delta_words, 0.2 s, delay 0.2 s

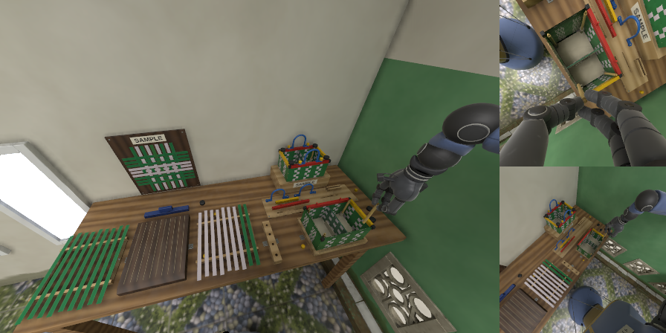R 496 524 390, 0 99 13, 37 -12 92, 0, tips 0 -9 175, 15 12 178, -15 2 174. Base. Camera 827, 0 64 76, 100 1 0

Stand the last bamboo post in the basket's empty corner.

R right 41 down 50 away 7 tipaway 1 cw 6 tipright 1t500516492i500481491m500495497
